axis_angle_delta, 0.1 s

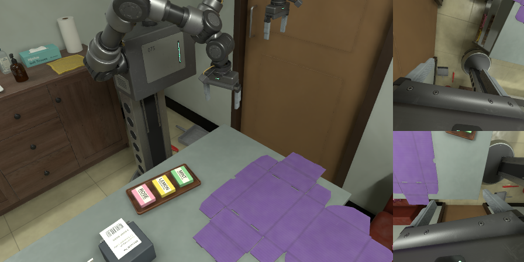R 477 -13 1049, -2 6 -100, -97 -25 0, 110. L 382 426 1161, 0 0 -100, 0 -100 0, 110. Base. Camera 1094 -676 1609, -60 52 -61, 68 73 -5

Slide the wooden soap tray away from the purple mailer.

right position: 0.4 -1.1 -1.9; rotation: -0.01 0.05 -1.00 21.0
left position: 0.0 0.0 0.0
base: 0.0 0.0 0.0
